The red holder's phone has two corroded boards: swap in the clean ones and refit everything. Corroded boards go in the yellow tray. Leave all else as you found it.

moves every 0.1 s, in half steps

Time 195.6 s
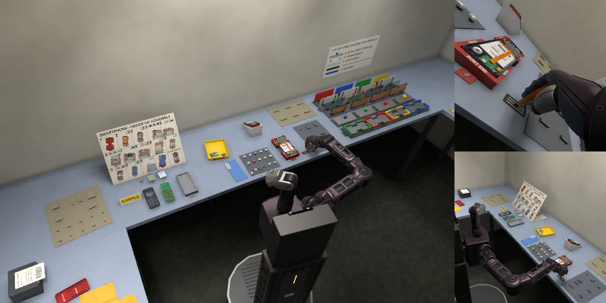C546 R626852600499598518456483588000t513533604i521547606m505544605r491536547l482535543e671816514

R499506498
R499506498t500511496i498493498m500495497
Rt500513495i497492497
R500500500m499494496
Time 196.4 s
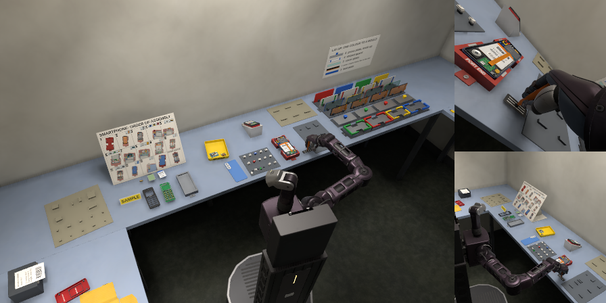C546 R626849600498598517455484588000t513533604i521547606m504544605r491536547l482535543e671815514

R480460493
R459460488m500496498
R439466481
R421476475
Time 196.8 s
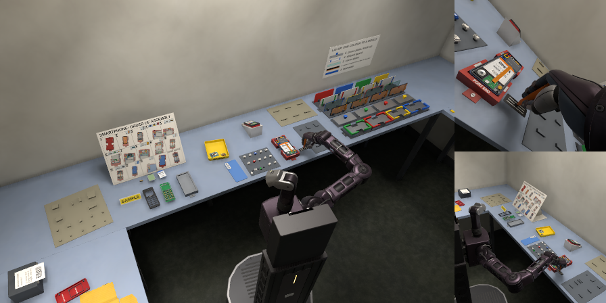C546 R618842597498598518455483588000t513533604i521548607m504544605r491536547l482535543e669813516

R414484472
R417492475t501511496i498492497m500495497
R429500478t501512495m500494497e480478521
R451508485t501513495i498491497e484482515
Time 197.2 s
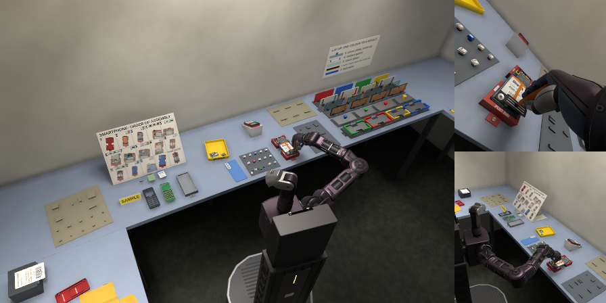C546 R603841592499598518455484588000t513533604i521547606m504544605r491536547l482535543e665808520

R470512490t500509497i498494498m500496498
hold
hold
R499500498
hold
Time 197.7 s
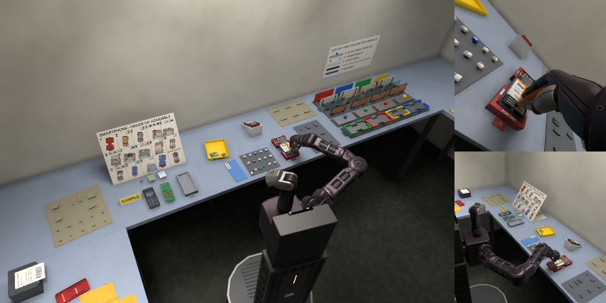C546 R600843592498598518455484588000t513533604i521547607m504544605r491536547l482535543e664807521

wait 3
R497500499
R497502499
hold
R497502499
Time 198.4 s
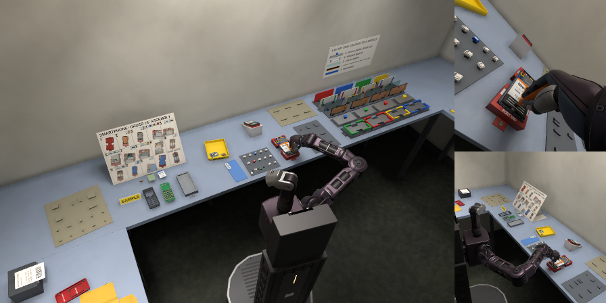C546 R600843592498598518455484588000t513533604i521547607m504544605r491536547l482535543e664807521

R497504499
R497508499
R497522499
R499536498
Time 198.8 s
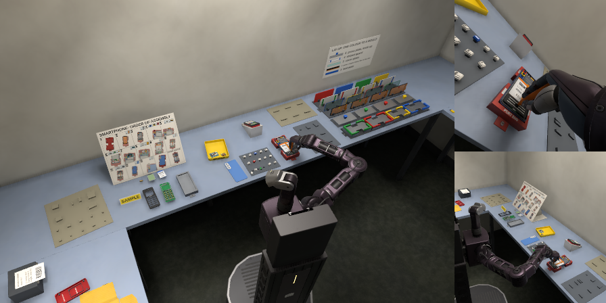C546 R600845592498598518455483588000t513533604i521547606m504544605r491536547l482535543e664808521

R500536500500500500500t500510496i498493498
Rt501511496i497491497m501495498
R500524504t501512495i497490496
R500514504m500494497
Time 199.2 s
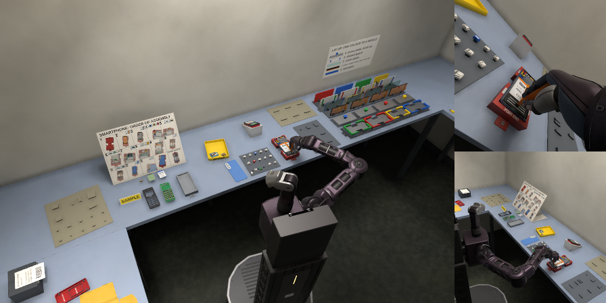C546 R600845591498598520455481588000t513533604i521547606m505544605r491536547l482535543e665809521

R499506503
R498498501
R498494501
R498492501
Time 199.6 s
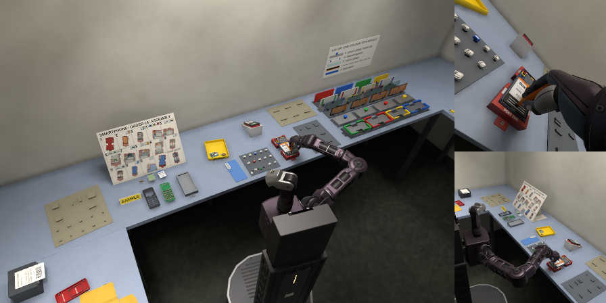C546 R600844592498598518455483588000t513533604i521547606m504543605r491536547l482535543e664808521

R497492499t501508497i498492497m500497499
R497492499t501510497i498491497
Rt501512496m500496498
Rt501513495i497490496m500495497
hold
